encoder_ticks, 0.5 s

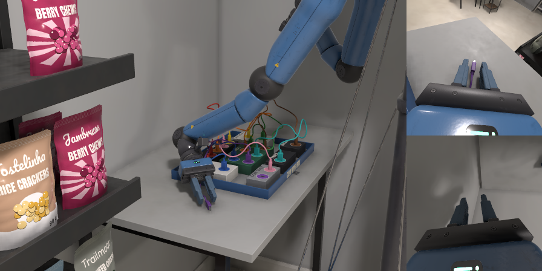R joints 29 6 131 0 -106 -34, 460 -424 1112, 46 -25 -85, -3 96 -29, 32. L joints 6 24 35 -41 -104 -41, 369 389 829, -65 57 -50, 66 75 0, 28. Torso joints 787. Base. Camera -260 1555 1468, 45 -83 -33, -88 -48 -1
2378,2117,3541,2053,843,1656,32,2116,2323,2446,1579,861,1586,28,787,0,0,2048

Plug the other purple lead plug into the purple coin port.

2378,2117,3541,2053,843,1656,32,2116,2345,2391,1585,889,1609,28,787,0,0,2048
